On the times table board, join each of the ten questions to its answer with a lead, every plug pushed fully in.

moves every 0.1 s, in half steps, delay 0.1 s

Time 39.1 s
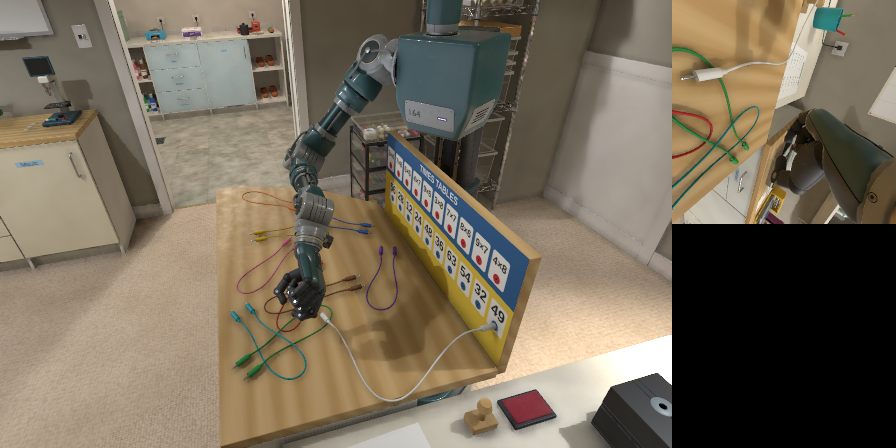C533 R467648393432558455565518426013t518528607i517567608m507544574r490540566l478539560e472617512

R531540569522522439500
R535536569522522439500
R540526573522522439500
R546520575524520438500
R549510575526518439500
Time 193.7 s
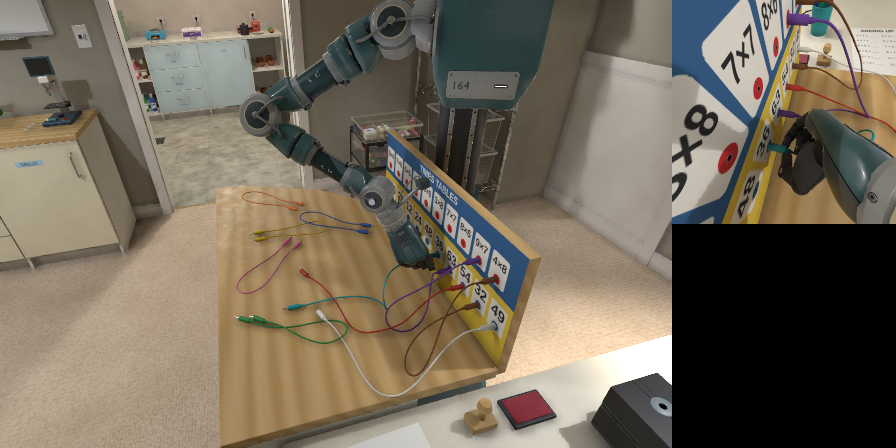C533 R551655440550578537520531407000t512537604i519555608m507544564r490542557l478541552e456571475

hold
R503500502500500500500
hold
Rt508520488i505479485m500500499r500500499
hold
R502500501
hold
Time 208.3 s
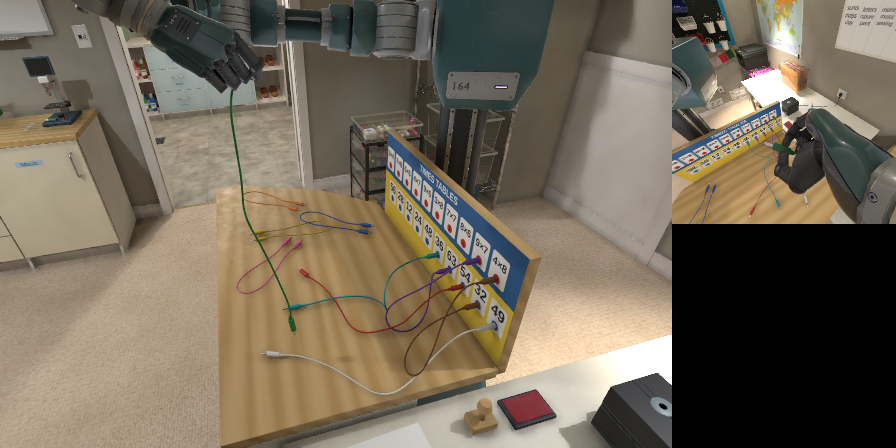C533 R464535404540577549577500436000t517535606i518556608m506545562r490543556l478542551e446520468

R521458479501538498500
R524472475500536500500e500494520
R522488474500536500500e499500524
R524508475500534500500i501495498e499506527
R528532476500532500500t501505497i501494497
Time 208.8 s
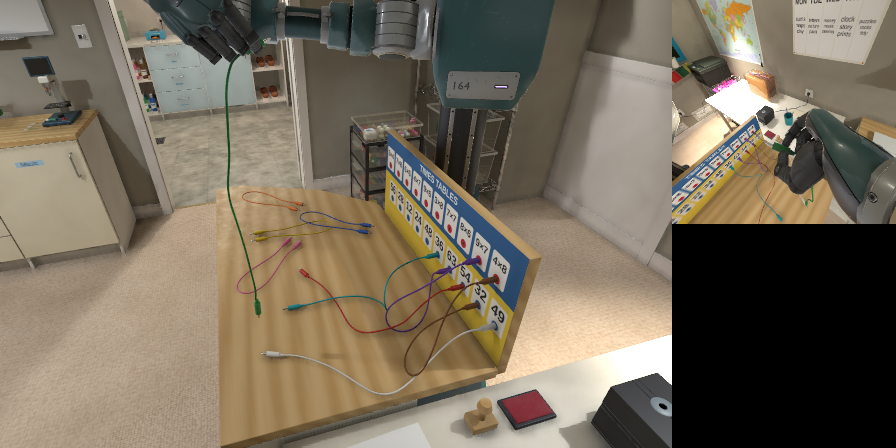C533 R469526397555577533552500415001t517535606i518557608m506545563r490543556l478542551e445519474

R536556479499532502500t501506497i501493497
R551578489498526503500t501507497i501493496
R570600508496516505500t501508496i501492495
R584612521498508506500t502509496i502491495m500500499
R591616529498504506500
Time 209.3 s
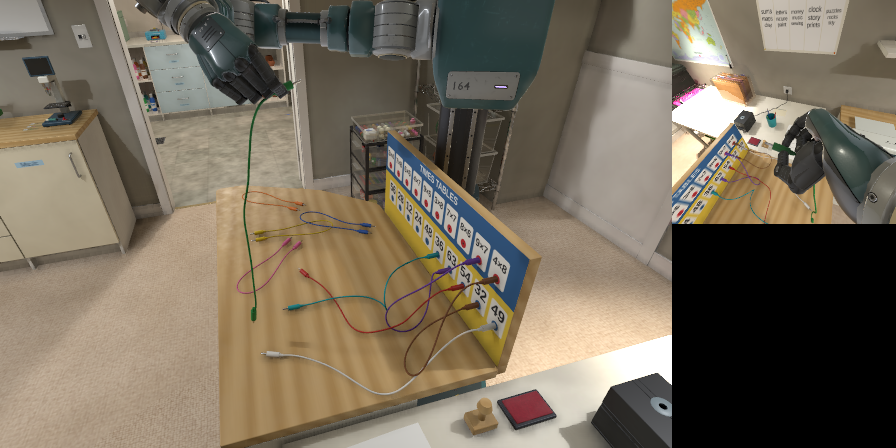C533 R480542392560578519531500405000t517535606i519556608m506545563r490543556l478542551e446525484

R590616531498500506500t501509496
R589618532498500506500
R587618531498500506500
R587616531497500508500
R587616531497500508500
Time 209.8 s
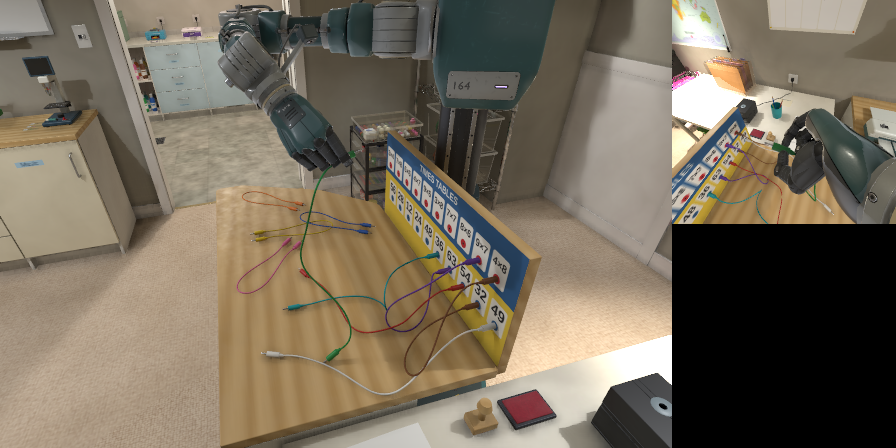C533 R502572400556581518529501404000t517535606i519556608m506545562r490543556l478542551e447529493

R587618528497500508500
R581612526498502506500
R572600524498502506500e492512448
R563590523498500506500
R560582520498500506500
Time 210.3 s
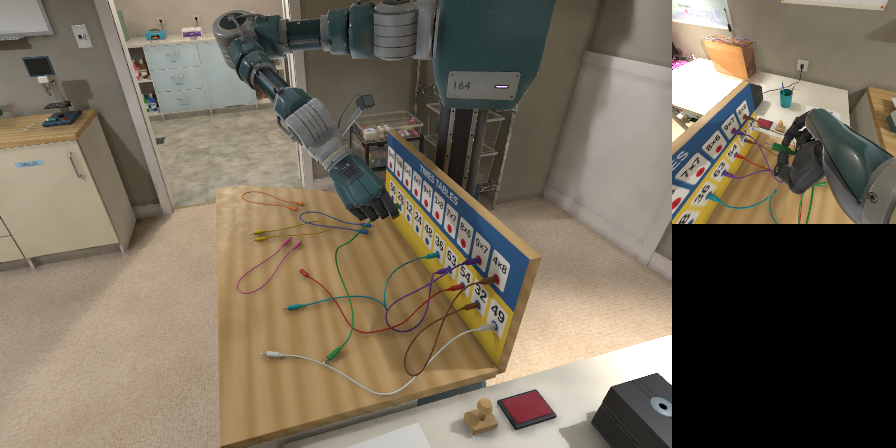C533 R522602406551584516529501404000t517535606i519556608m506545562r490543556l478542551e446532484

R560580520498500506500e501548453
R563576520496500505500e506566462
R567572521e515582471
R574564521498502503500e519588475
R570546520498502503500
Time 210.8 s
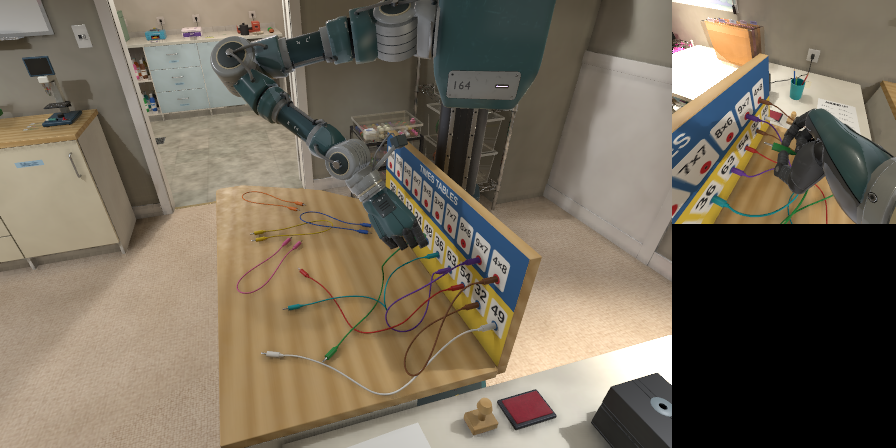C533 R538622412548586516530501405000t517535606i519556608m506545562r490543556l478542551e447546470

R562530517
R546516512t502508496
R531508509t501505498i500494497
R516502505499500502500t501504499i500496498
Rm500500501
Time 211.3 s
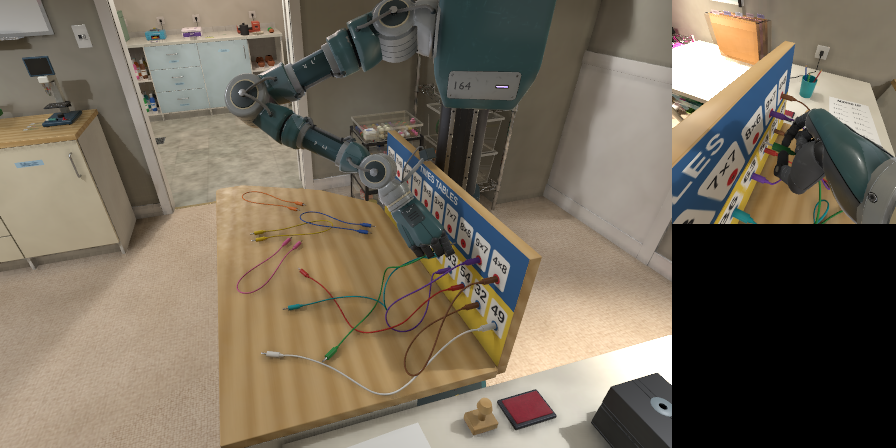C533 R551630416547587515529500404000t518535606i519556608m506545562r490543556l478542551e452561466

hold
hold
hold
R509500502
R516502502500502500500
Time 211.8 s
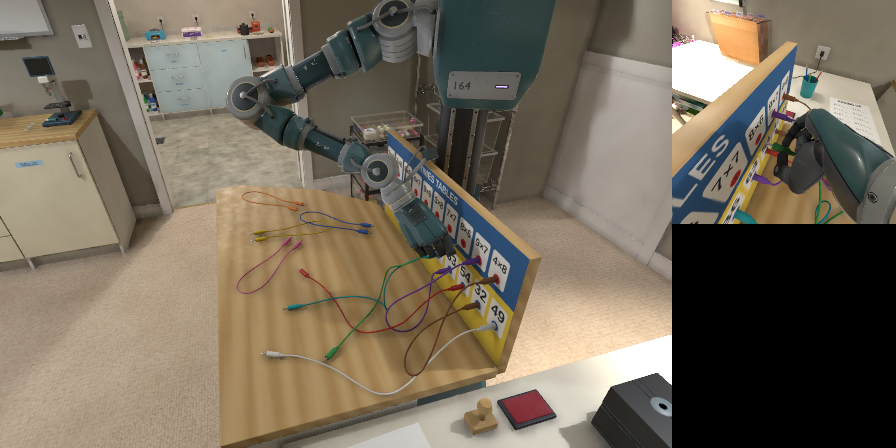C533 R552630416547587514529500404001t518535607i518556608m506545563r490543556l478542551e452562466

R519502502
R513500502
R512498504
R512498504
R512498504
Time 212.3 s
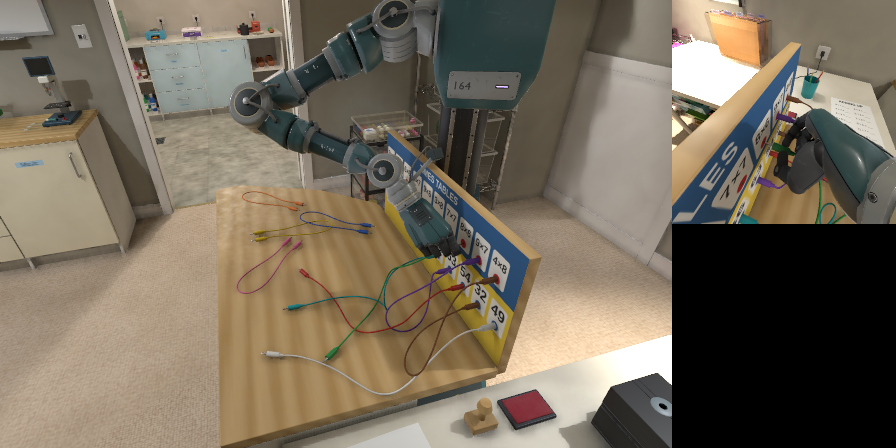C533 R555630416547587514528500404001t518535607i518556608m506545563r490543556l478542551e453565465

R510498503
R509498504i501495497
R508498503t501506497i501494497
Rt501507497i501493496
Rt501508496
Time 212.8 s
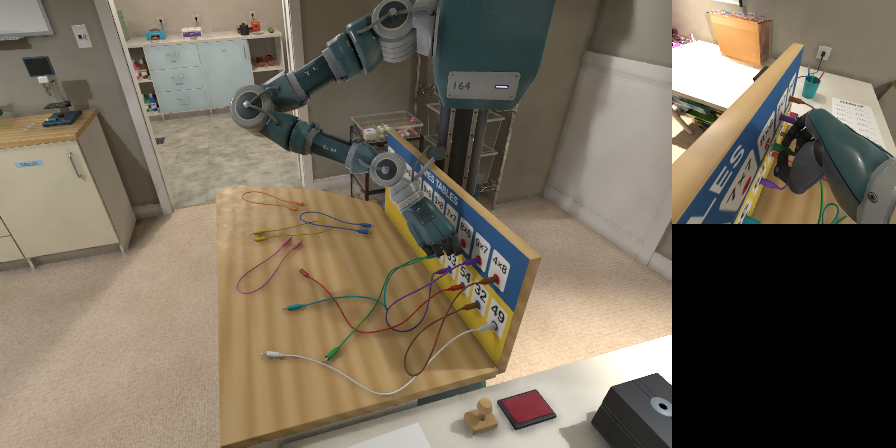C533 R556630416547587514528500404001t517535606i518556608m506545563r490543556l478542551e454566465

R508498503t502511495i502490494
R515498506500506500500t503517490i504484489m500500501r500500501l501500501
R523498510500512500500t504521487i505480485
R529498512500514500500m500500499
R530498510498514499500t504521487r500500499l500500499
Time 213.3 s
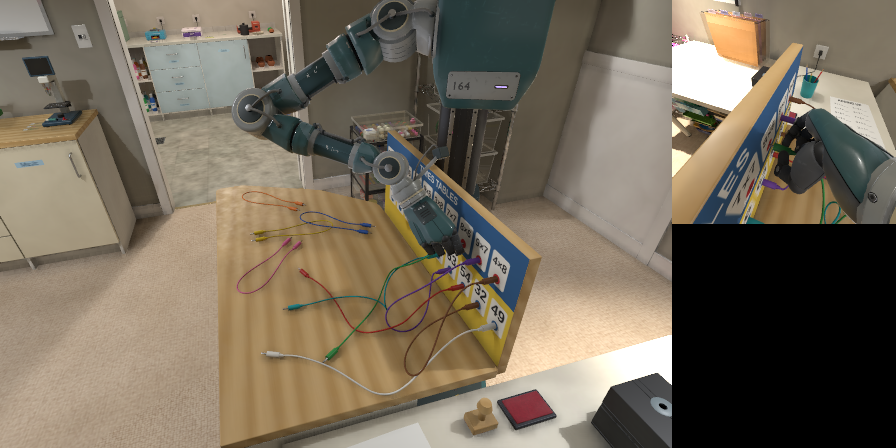C533 R557630417547587512524500403000t517536606i518556608m506545564r490543557l478542552e455568466

R534498511498512499500
R534496511501510498500
R534496511501506498500
hold
R515496506500494497500
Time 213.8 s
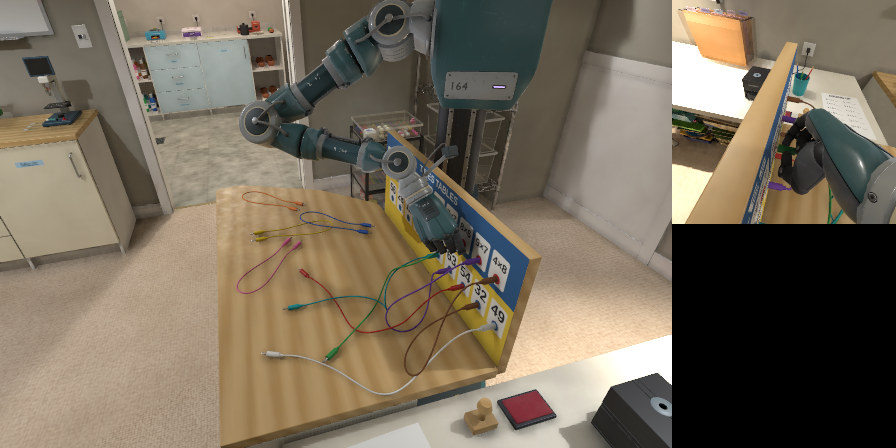C533 R559630417548588507513500401000t512537605i519556608m506545563r490543556l478542551e458575468

R502496501500488497500
R500498500500488500500
R502498501500494500500
hold
hold
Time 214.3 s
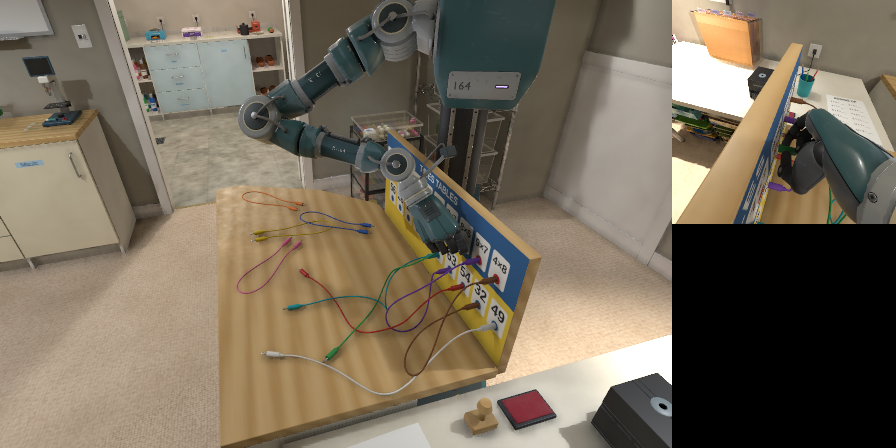C533 R559630417548587510519500402000t513537605i519556608m506545563r490543556l478542551e457572467

R506498505500508500500
R511498508500518500500
R516498509498518499500
R522498511498514499500e513520510
R524498511500510500500
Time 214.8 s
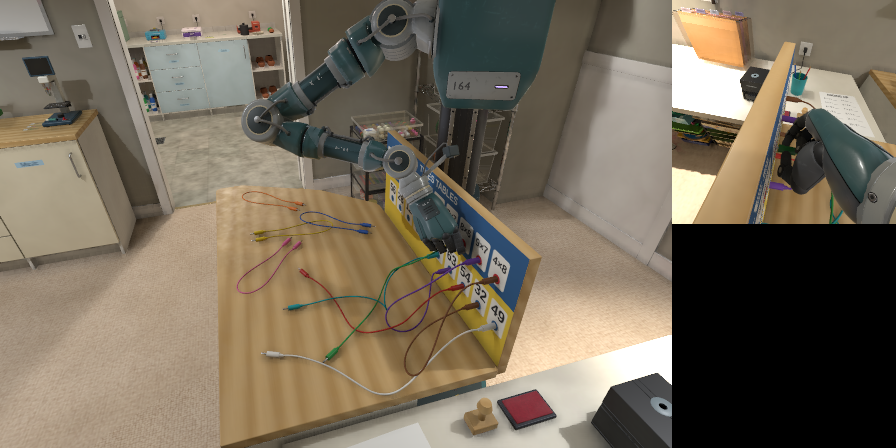C533 R559630418548587505510500400000t513537605i519556608m506545563r490543556l478542551e458575470

R526498512
R526496512
hold
R512498507500494497500
R497498500500490497500
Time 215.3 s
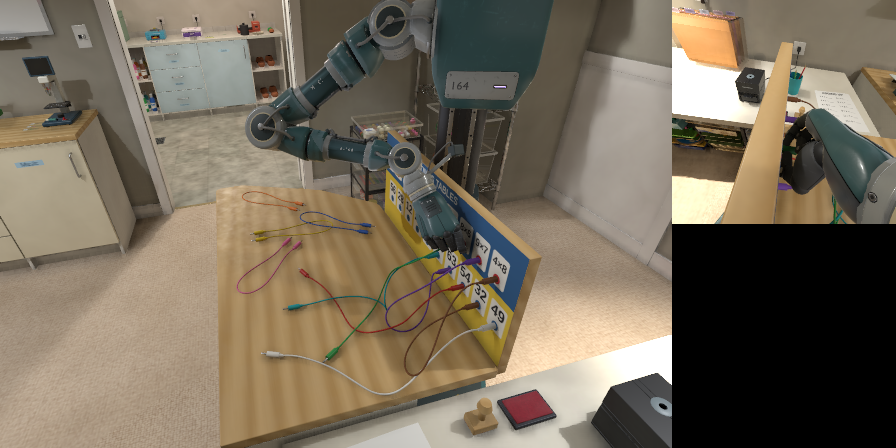C533 R561630418548588502505500400000t512537605i519557607m506545563r490543556l478542551e460578470

R497498500
hold
hold
R502500501
hold
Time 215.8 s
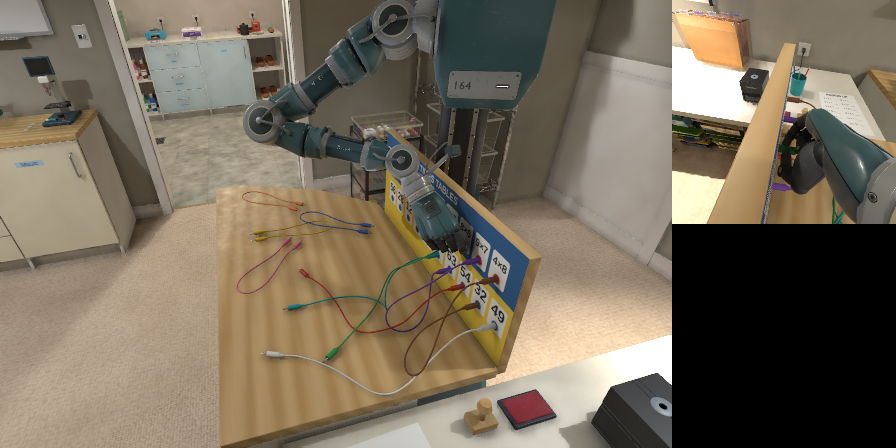C533 R560630418549587504509500400000t513537605i519556608m506545563r490543556l478542551e459575470

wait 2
Rt506518489i504482488
Rt503508496i502492496
Rt500499500i500499500
Ri499501500
Rt500498500i499502500
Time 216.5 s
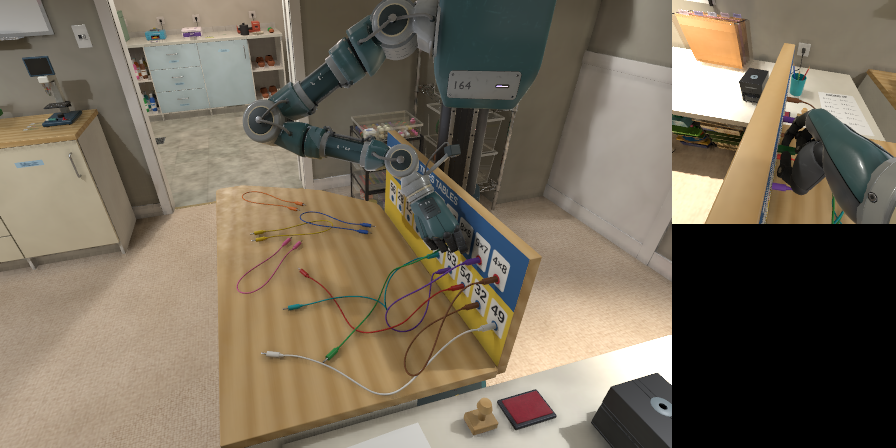C533 R560630418549587504509500400000t513536606i519557608m506545563r490543556l478542551e458575470

Rt500498500i500502499
Rt500495501i499504499m500500501
R502500501t502493500i499508499m500499505r500498503l500499501
Rt503495501m500499506r500498507l501498505
Rt503498500i499503500m500500506r500498506
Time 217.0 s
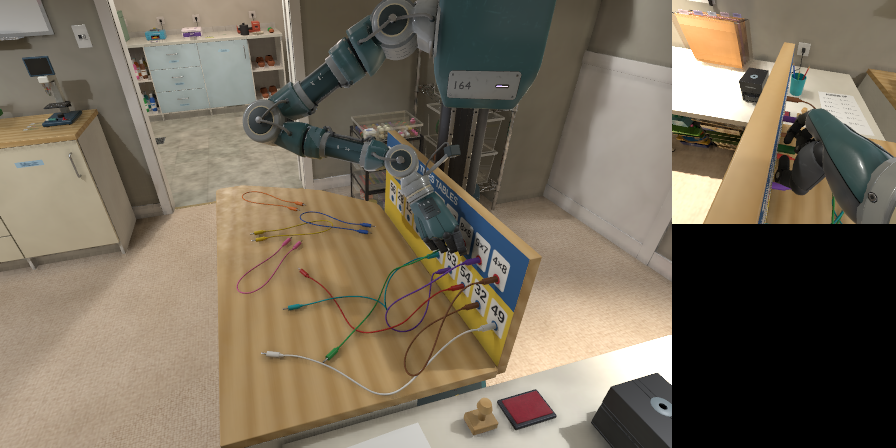C533 R560630418549587504509500400011t514529606i518565607m506544566r490541558l478541552e458575470

R502498501m500500506r500500502l500499503
R490488497t501500500i500499501m500500505r500500502l501499503
R473476492t501500500r500500502
R450462487500492503500l500500502
R432454484501482506500m500500501r500500502l500500502
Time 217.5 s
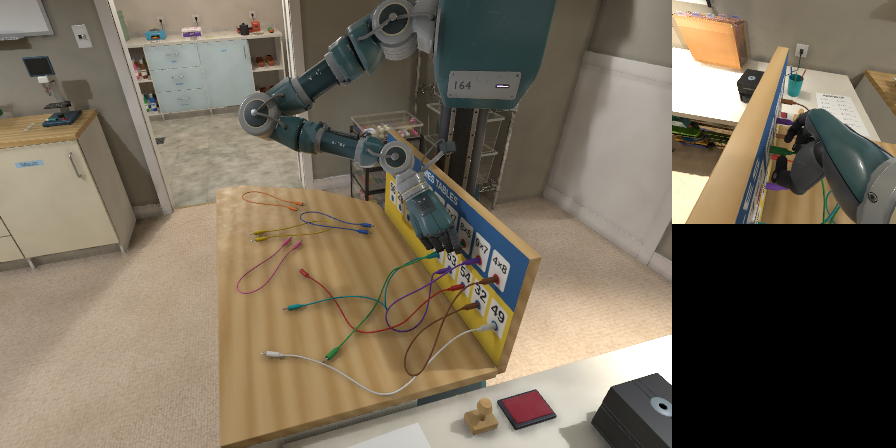C533 R556627417549587504509500400012t517528606i517566608m506544573r490540564l479539558e456571471

R430462480500472507500r500500502
R439476481500464507500
R445486480498458509500
R447486480497458508500
R449488481496458509500
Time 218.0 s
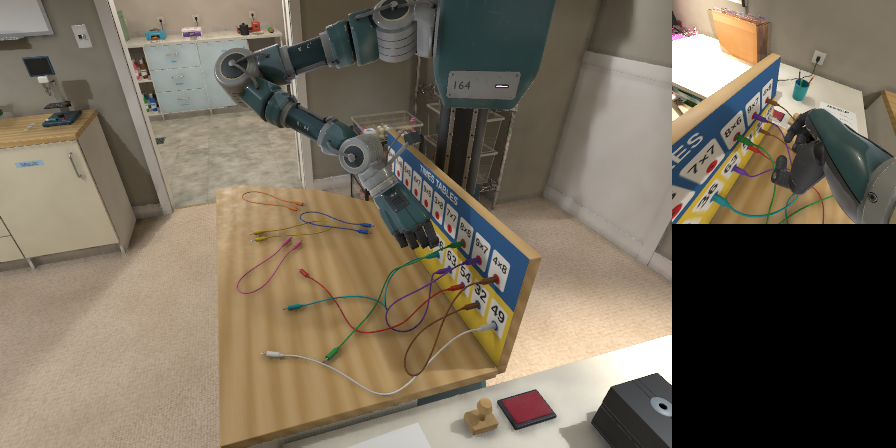C533 R538620412540590516538500407012t517528606i517566608m506543574r490540566l479539559e447549470

R451488482496460509500
R452488484496458509500
R446488482494452508500
R440486480492448507500e500482487
R435486476492442507500
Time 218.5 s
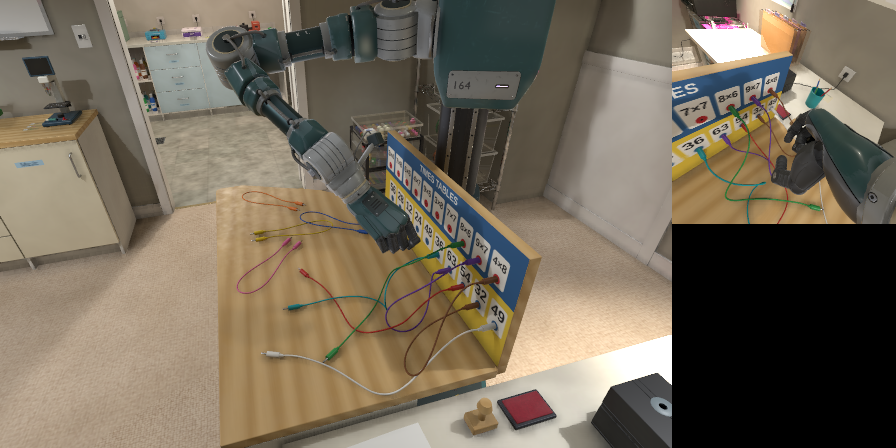C533 R523617406524594524570500428012t517528606i517566608m506543574r490540566l479539559e446538467

R428488473490434507500
R423494472491430506500
R422502473490428503500
R425512473493428502500
R427520474496426502500e518512426
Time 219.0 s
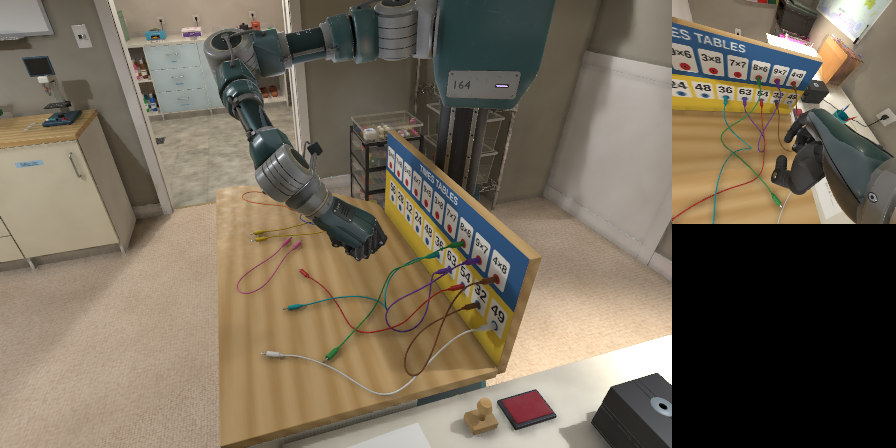C533 R502616399506597524598499479012t517528606i517566608m506543574r490540566l479539559e447538459

R431530475499426502500e525514418
R435540476500428503500e530520417
R439552478503428502500e537526418
R443562479506426505500e548530411
R447572480508426509500
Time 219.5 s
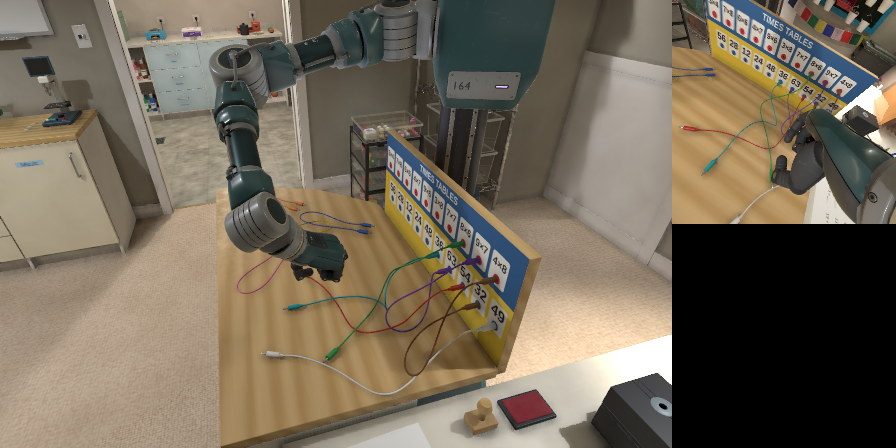C533 R484626392491597523591499542012t517528606i517566608m506543574r490540566l479539559e453542440

R452580481509428512500
R454586485510428513500
R454588485509428514500
R456590485507428518500e574550443
R455592483504428518500e572550454
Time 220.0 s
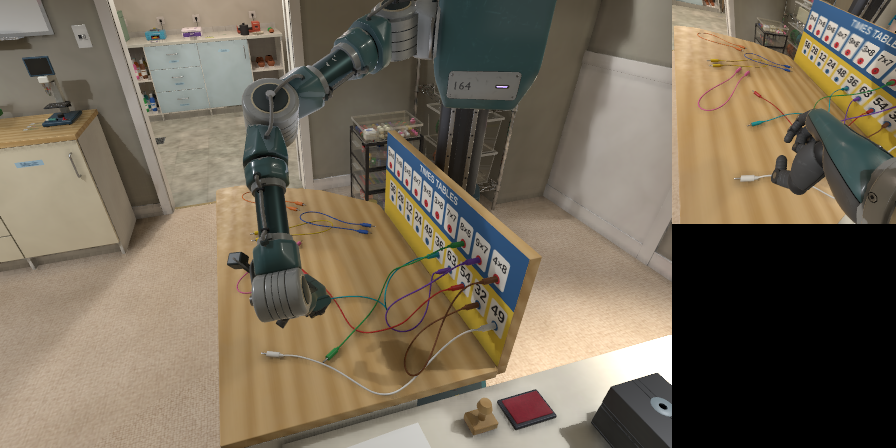C533 R470647387470593518548499587012t517528606i517566608m506543574r490540566l479539559e469554420

R456584485502432517500
R462570487502442514500
R470552490499456512500
R479536494498468509500
R488522496498480506500
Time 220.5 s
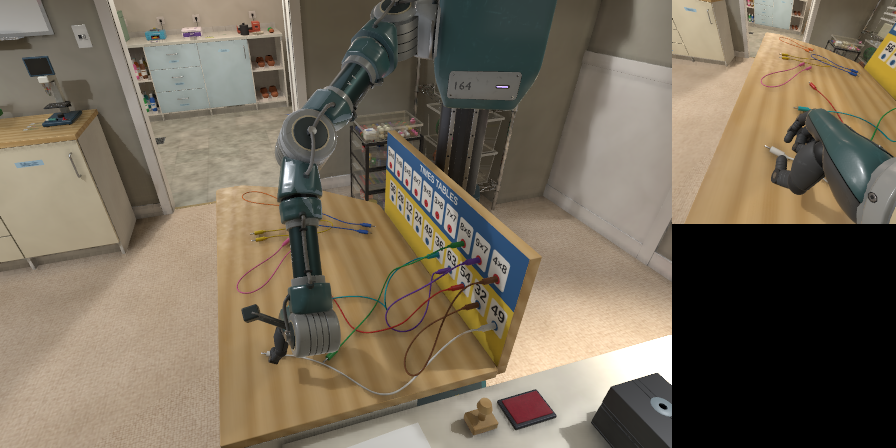C533 R460664382454589501502500600012t517528606i517566608m506543574r490540566l479539559e483565413

R497510498
R502502501499496502500
hold
hold
R502502504
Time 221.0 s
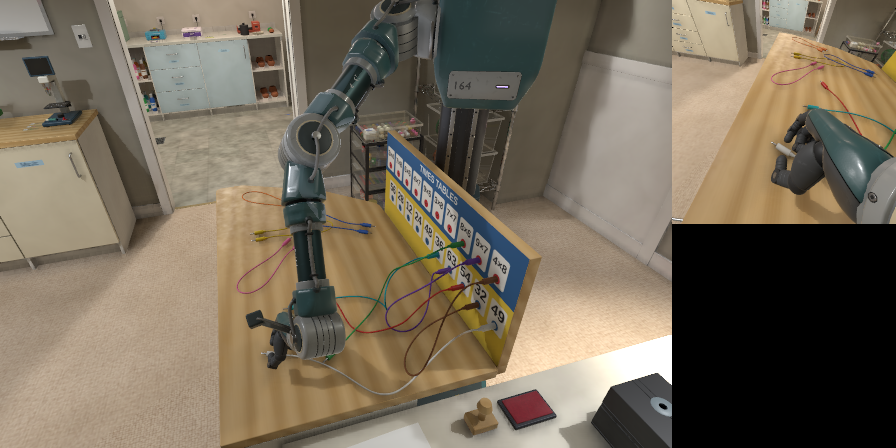C533 R459667382453588498495500600012t517528606i517566608m506543574r490540566l479539559e485567413

R503512512
R504522518
R504526515
R504524508
R505520504
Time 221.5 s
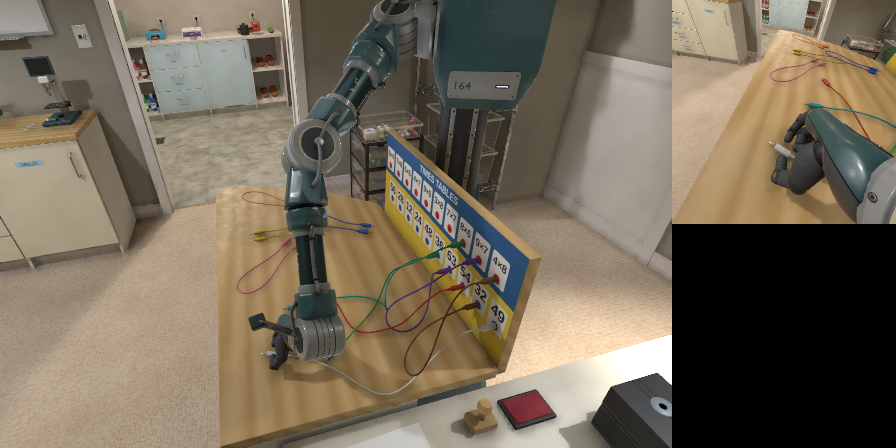C533 R459671384453588498495500600012t517528606i517566608m506543574r490540566l479539559e486570414

R503516502
R502514501
R502510501t500505500i500495500
hold
Ri501495500
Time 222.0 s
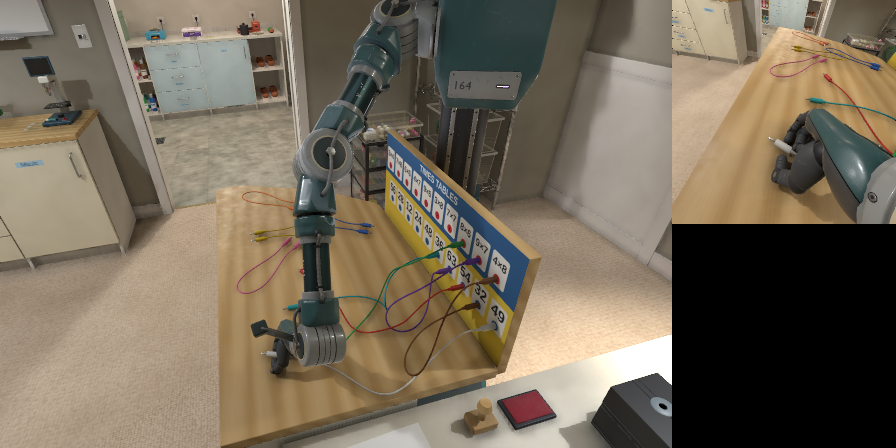C533 R459675385453588498495500600008t518530606i518564608m506543574r490540566l479539559e490574414

Ri501495500
R503504502i501495500
Rt500502500i500495500
Rt500499500i499500500
R503506502t500503499i500497499m500500499r500500499
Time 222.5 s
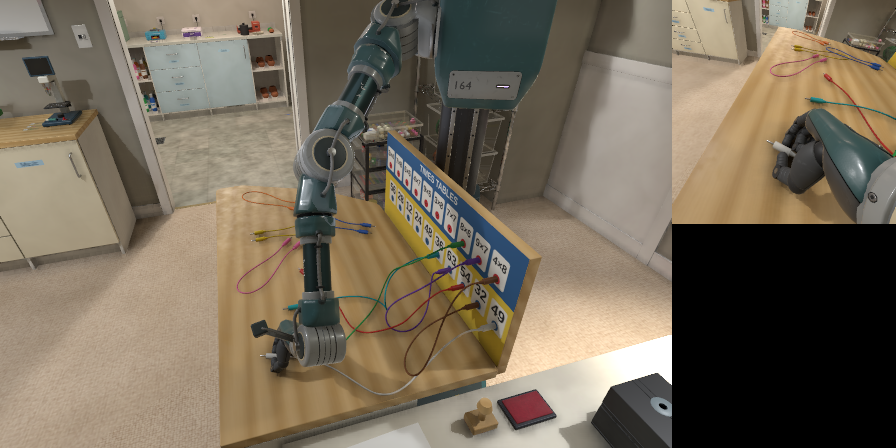C533 R459675385453588498495500600002t518533606i519557607m507543574r490540566l479539559e491574414

Rt500507497i501494497m500500497r500500497l501501498
R503504502t501509496i502491496
Rt500508497m500500497r500500497l501500497
Rm500500497r500500497l500500497
Rm500500497
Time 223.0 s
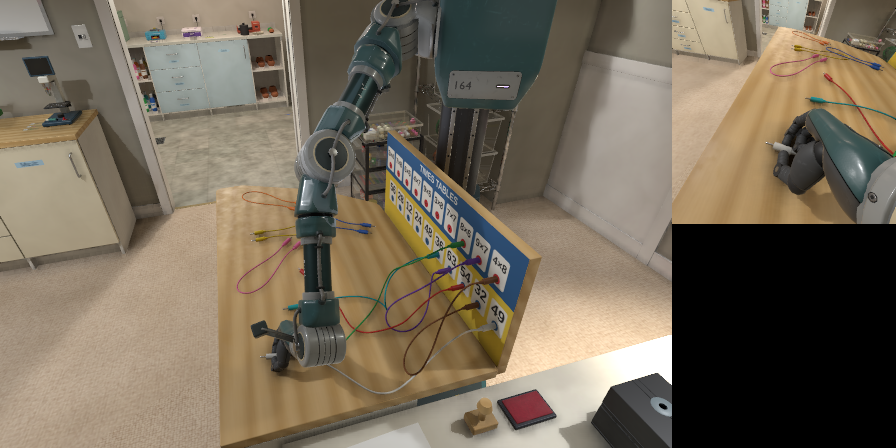C533 R459675384453588498495500600000t518535604i520557607m507544570r490540562l479539556e491575414

R503504502m500500497r500500497l500500498
Rm500500497l500501498
Rm500500497r500501497l500501498
hold
Rm500501497r500501498l500501498
hold
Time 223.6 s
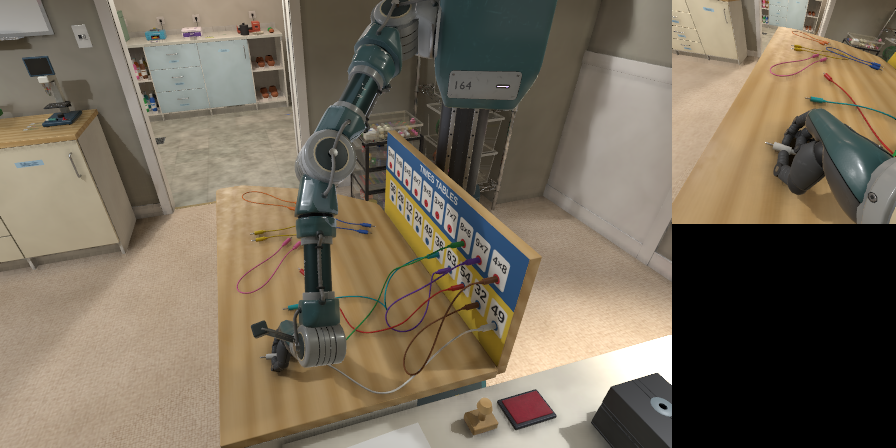C533 R459675384453588498495500600000t518535605i520557607m507544565r490541558l478540553e491575414

R503498502
R503488502r500501499l500501499
R503470502
R503450502t501505498i500494497r499501499
R505432504500506500500t501502499i500496498
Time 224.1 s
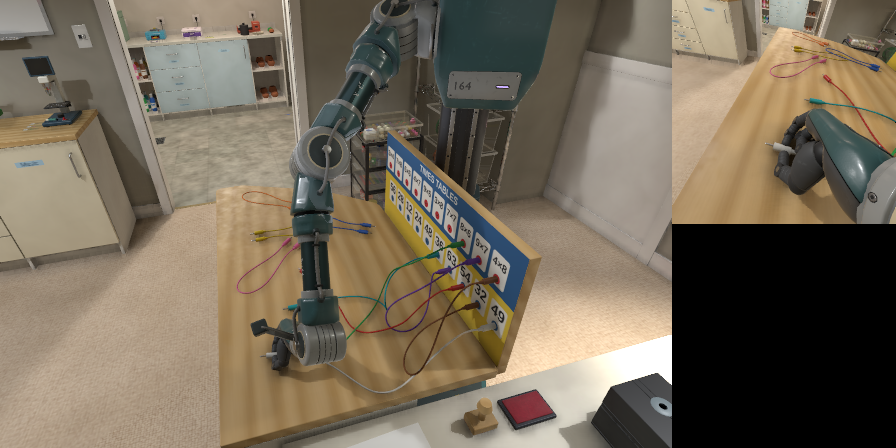C533 R459673384453588498495500600000t517535605i520557607m507545563r490542556l478542551e488572414

R512418504500518500500
R524410505500532500500t501503499e462444501
R537412508500548500500t501504498i501495497e473454499
R544416508502560501500t501505498i501494497e479464504
R547418508502566501500t501506497i501493496r500501500e480472507
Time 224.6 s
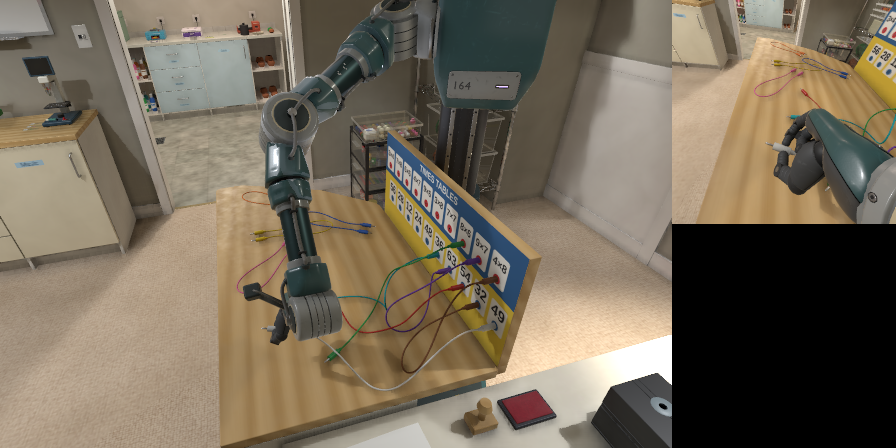C533 R463653385454588507516501599001t518535605i519557607m507545563r489542556l478542551e476558415

R548420509502568501500t501507497i501492496e476472512
R547420511500568500500t501508496e471470515
R547424511501568498500
R546430509501568498500t501509496i501491495
R546440509502566501500
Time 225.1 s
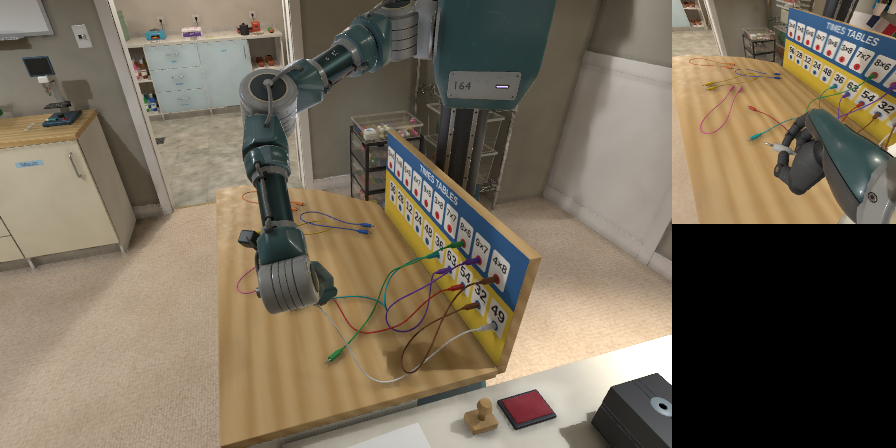C533 R475632388465588532568501573000t517535605i519556607m507545563r490543556l478542551e468549420

R546448509502566501500
R547456511501566498500e464482548
R547464511501568498500
R546470509500568500500
R546476509500566500500
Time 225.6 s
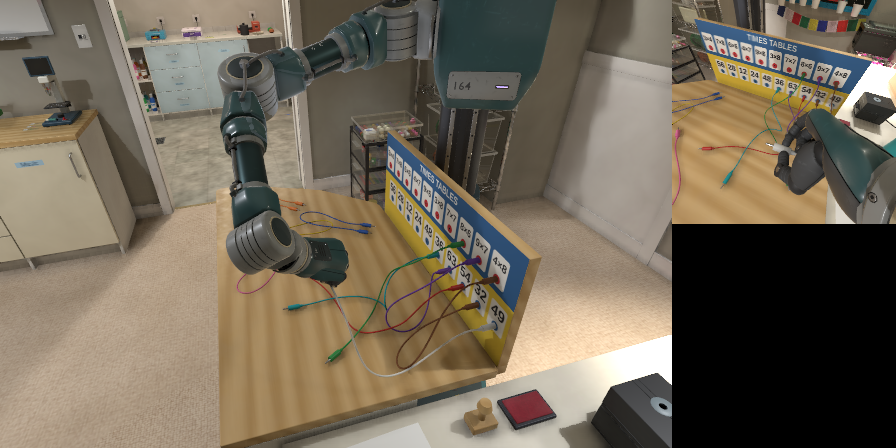C533 R488619391488588547597500524000t517535605i519556607m507545563r490543556l478542551e458544431

R544482511500566500500
R546486512501568498500e470488570
R546490512500568497500
R547494511498568499500
R546498512500566500500
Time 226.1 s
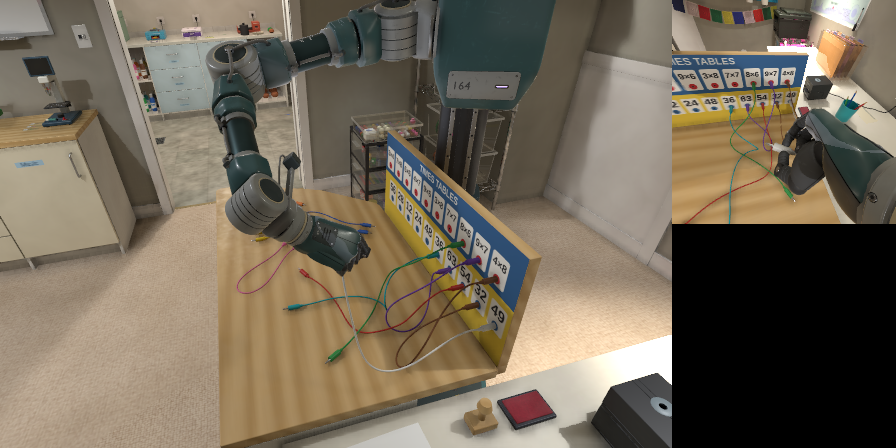C533 R500614393517587546594500465000t517535605i519556607m507545563r490543556l478542551e450541448

R546500512500566500500
R546504512500568500500
R546508512500568500500e492486557
R543508510498564499500e494482548
R538508509497556500500
